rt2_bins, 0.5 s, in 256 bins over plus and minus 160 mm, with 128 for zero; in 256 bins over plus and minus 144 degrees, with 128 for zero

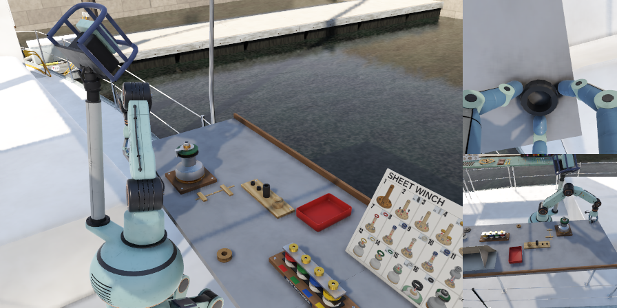R 292 467 15, 0 0 -100, -40 92 0, 50, tips 0 -32 147, 29 17 146, -29 17 146. Base. Camera -743 -1010 941, 67 56 -49, 62 -78 -5

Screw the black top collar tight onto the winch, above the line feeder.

0 128 128 128 128 128 128 205 128 138 125 117 122 125 138 122 125 128 128 128
